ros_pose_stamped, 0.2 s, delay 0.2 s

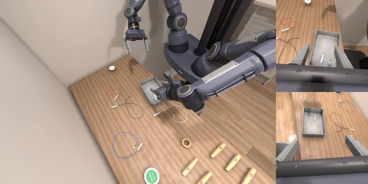R 420 -90 198, 21 77 -60, 95 -4 30, 110. L 450 184 169, 6 -79 -61, -100 -8 0, 60. Camera 675 501 701, -19 -53 -83, -89 45 -8
right_pose: {position: {x: 0.4199, y: -0.0903, z: 0.1981}, orientation: {x: -0.597, y: -0.664, z: -0.402, w: 0.200}}
right_gripper: {position: 0.1100}
left_pose: {position: {x: 0.4500, y: 0.1837, z: 0.1692}, orientation: {x: 0.659, y: -0.609, z: 0.323, w: 0.300}}
left_gripper: {position: 0.0597}

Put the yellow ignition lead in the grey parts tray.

right_pose: {position: {x: 0.4200, y: -0.0901, z: 0.1980}, orientation: {x: -0.597, y: -0.664, z: -0.402, w: 0.200}}
left_pose: {position: {x: 0.4511, y: 0.1842, z: 0.1725}, orientation: {x: 0.661, y: -0.604, z: 0.327, w: 0.302}}
